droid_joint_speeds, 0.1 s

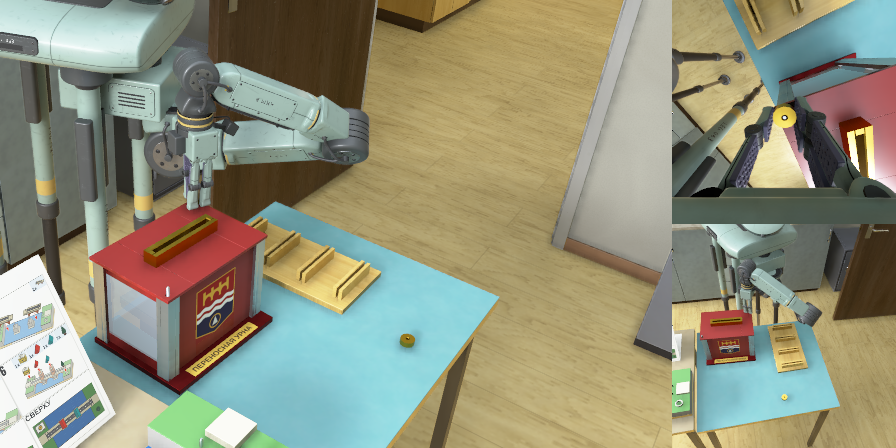R joints -3 99 39 137 44 114 168, 319 -190 974, 0 0 -100, 68 -73 0, 26. Torso joints 549. Base. Camera 675 -1481 1795, -5 84 -54, 99 13 11

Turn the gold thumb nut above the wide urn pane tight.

[-0.38, 0.34, 0.10, -0.02, -0.07, -0.33, -0.98, 0.70, -0.001, 0.000, 0.000, 0.00]
